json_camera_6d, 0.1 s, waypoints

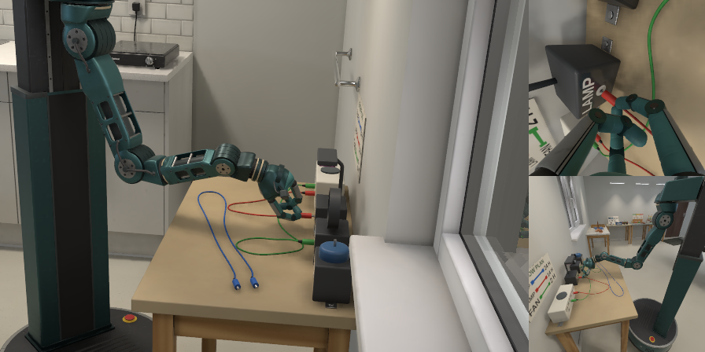R 90 97 1800, 55 70 45, -82 35 46, 16, tips 0 29 105, 6 3 148, -11 6 152. Base. Camera 1487, 5 -94 -33
{"arm": {"position": [0.090, 0.097, 1.800], "rotation": [-0.164, 0.620, -0.767, -0.818, 0.349, 0.456], "gripper": 0.016, "thumb": [0.000, 0.029, 0.105], "index": [0.006, 0.003, 0.148], "middle": [-0.011, 0.006, 0.152]}, "base": [0.000, 0.000, 0.000]}

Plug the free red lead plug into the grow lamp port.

{"arm": {"position": [0.095, 0.096, 1.799], "rotation": [-0.163, 0.621, -0.767, -0.816, 0.352, 0.459], "gripper": 0.001, "thumb": [0.000, 0.029, 0.106], "index": [-0.003, -0.003, 0.140], "middle": [-0.004, 0.002, 0.148]}, "base": [0.000, 0.000, 0.001]}
